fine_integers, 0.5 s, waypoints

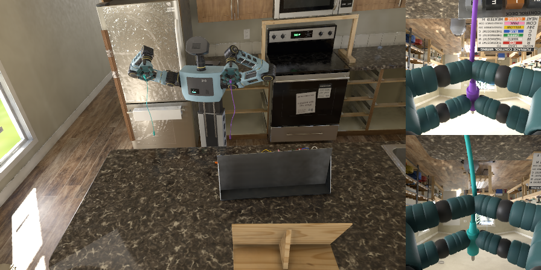R 461 -233 485, 79 21 -58, -26 97 0, 0, tips 19 -4 108, 19 6 108, -19 9 107, -19 -10 107. L 461 306 482, 81 13 -57, -17 99 -1, 0, tips 19 4 107, 19 -6 108, -19 -9 108, -19 9 107. Base. Camera 1970 650 1146, -79 -28 -54, -29 95 -8
46050,-23319,48483,-2862,21726,1485,0,1858,-423,10758,1857,598,10829,-1857,939,10677,-1857,-1042,10700,46145,30578,48224,-1908,21732,871,0,1858,392,10739,1857,-558,10775,-1857,-948,10760,-1857,889,10699,0,0,0

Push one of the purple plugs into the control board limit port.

46048,-23340,48486,-2862,21728,1483,29,1858,774,9679,1857,-1343,8875,-1857,-814,9052,-1857,733,9128,46142,30558,48234,-1908,21733,870,0,1858,-889,9625,1857,1343,8956,-1857,855,9046,-1857,-778,9124,16,2080,-297
